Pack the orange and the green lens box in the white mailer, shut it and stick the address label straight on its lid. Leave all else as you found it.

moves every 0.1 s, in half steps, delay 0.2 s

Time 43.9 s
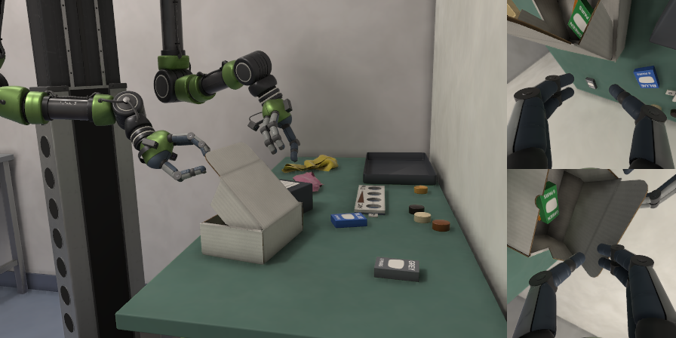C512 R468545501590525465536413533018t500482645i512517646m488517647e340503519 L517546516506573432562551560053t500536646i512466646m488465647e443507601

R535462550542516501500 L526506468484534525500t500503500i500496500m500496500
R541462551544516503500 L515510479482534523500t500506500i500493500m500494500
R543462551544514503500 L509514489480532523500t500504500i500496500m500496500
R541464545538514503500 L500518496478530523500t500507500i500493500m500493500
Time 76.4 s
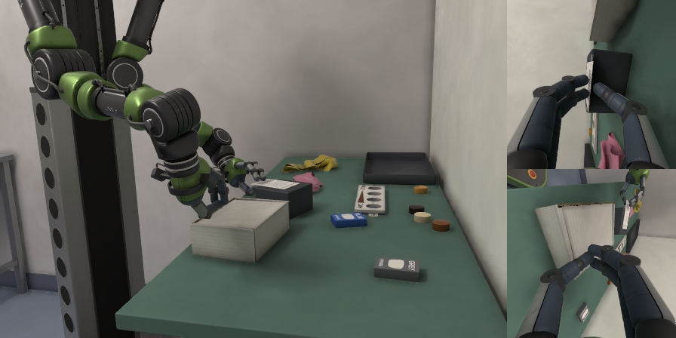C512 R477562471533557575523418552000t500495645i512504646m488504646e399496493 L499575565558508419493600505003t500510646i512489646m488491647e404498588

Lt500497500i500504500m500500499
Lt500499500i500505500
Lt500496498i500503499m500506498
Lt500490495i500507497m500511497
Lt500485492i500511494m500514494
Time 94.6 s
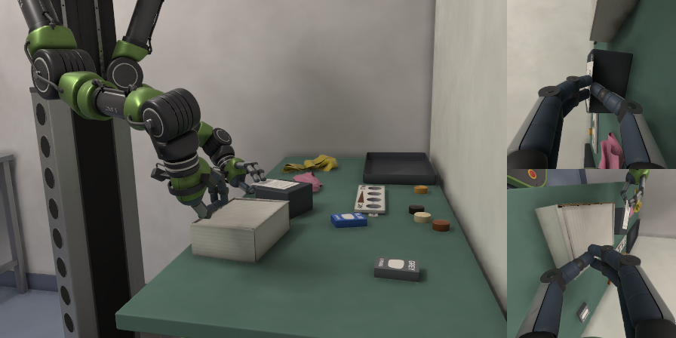C512 R477562471533557575523418552000t500495645i512504646m488504646e399496493 L499575565559508419493600505000t500505645i512493646m488492647e404498588

L487454511
L483430515
L481410519500502500500
L485404515498508500500
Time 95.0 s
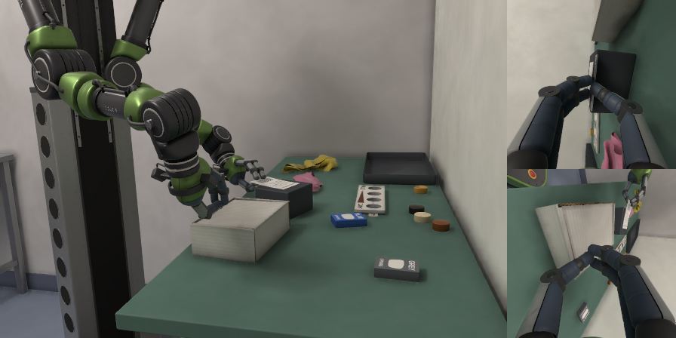C512 R477562471533557575523418552000t500495645i512504646m488504646e399497493 L498571566558509419493600505000t500505645i512493646m488493647e401496584

L495424508498518500500
L510452499496528500500
L523478491496536502500
L531494486496542502500
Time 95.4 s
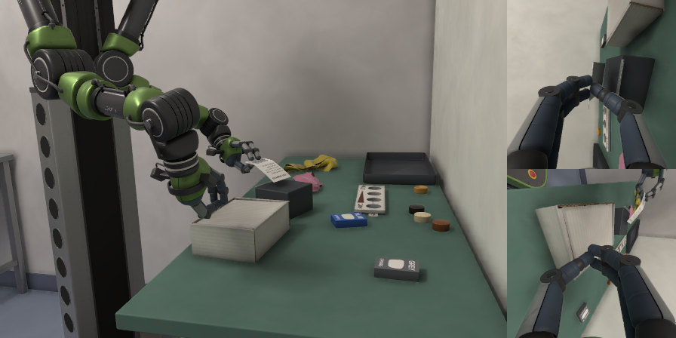C512 R477562471533557575523418552000t500495645i512504646m488504646e399496493 L496558567554509416493600506000t500505645i512493646m488493647e400494580

L537504480496544504500
L540506475498546504500
L540506469498546504500
L539502462498546504500
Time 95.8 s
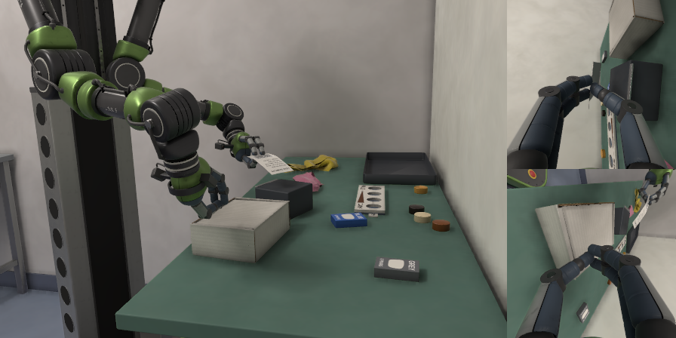C512 R477562471533557575523418552000t500495645i512504646m488504646e399496493 L500556564534507406493600505000t500505645i512493646m488493647e411501590

L533496454500544502500
L528492448502544502500
L514490441502542500500
L498488438504540498500
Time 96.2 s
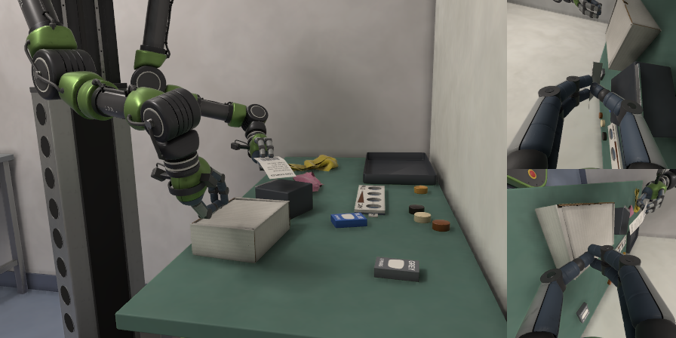C512 R477562471533557575523418552000t500495645i512504646m488504646e399496493 L506557558509507401492600506000t500505645i512493646m488493647e424505598

L480488433504538496500
L467488430504534496500
L463490425504534496500
L463492421504532496500
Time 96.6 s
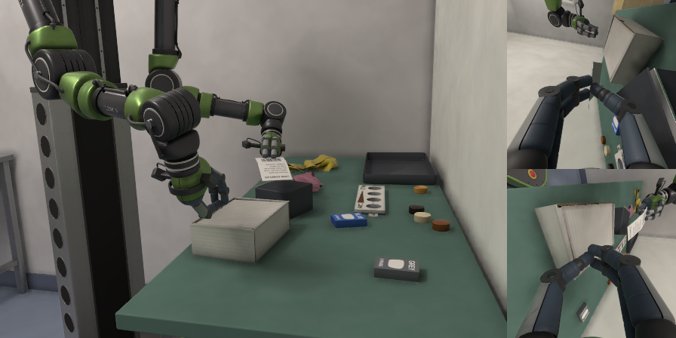C512 R477562471533557575523418553000t500495645i512504646m488504646e399497493 L505555547487509401495599510000t500505645i512493646m488493647e432506601

L470494414504534496500
L476496408506534498500
L481500400506536498500
L481502395508538497500
